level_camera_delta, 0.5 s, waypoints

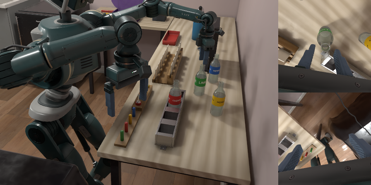R -24 429 692, 0 100 0, -71 0 -71, 110. L 332 576 1357, 0 100 0, 16 0 -99, 44. Base. Camera 773, 1 49 87, 100 -2 0

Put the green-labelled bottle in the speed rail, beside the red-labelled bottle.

R500500500 L499543498500500500500
